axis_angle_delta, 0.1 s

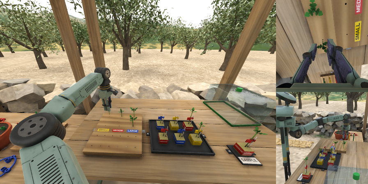R 815 -26 82, 0 0 -100, -80 60 0, 27. Base. Camera 242 -32 479, 83 -32 -46, -35 -94 0

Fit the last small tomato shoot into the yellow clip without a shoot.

position: -0.2 -0.2 1.7; rotation: -0.01 0.00 -1.00 0.5; gripper: 2.7
base: 0.0 0.0 0.0
